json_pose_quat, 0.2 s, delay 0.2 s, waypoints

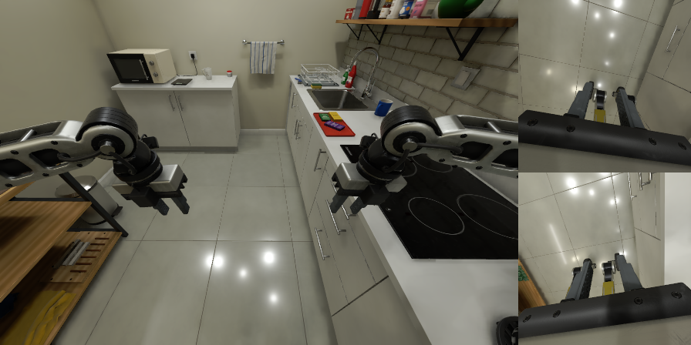R 376 -202 992, 8 8 -99, 0 -100 -8, 40. L 373 199 992, 9 -9 -99, 0 -100 9, 40. Base. Head 0 41. Camera 125 1 1324, 75 0 -66, 0 -100 0
{"right": {"position": [0.376, -0.202, 0.992], "rotation": [0.042, -0.998, -0.001, -0.040], "gripper": 0.040}, "left": {"position": [0.373, 0.199, 0.992], "rotation": [0.043, 0.998, 0.001, 0.047], "gripper": 0.040}, "base": [0.000, 0.000, 0.000], "head": [0.000, 0.721]}

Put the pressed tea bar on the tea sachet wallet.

{"right": {"position": [0.375, -0.204, 0.993], "rotation": [0.042, -0.998, 0.004, -0.042]}, "left": {"position": [0.373, 0.198, 0.992], "rotation": [0.042, 0.998, 0.000, 0.050]}, "base": [0.052, 0.003, 0.100], "head": [0.011, 0.718]}
